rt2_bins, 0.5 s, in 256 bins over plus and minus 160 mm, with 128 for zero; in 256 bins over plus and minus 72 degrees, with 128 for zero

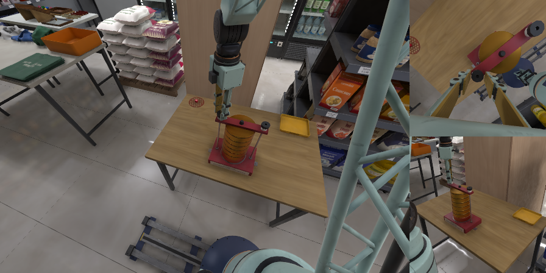R 579 343 360, 0 0 -100, -74 -68 0, 45. Base. Camera 51 235 854, 58 21 -79, 34 -94 0

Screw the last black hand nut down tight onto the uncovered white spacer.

0 128 127 128 128 128 208 190 128 128 128
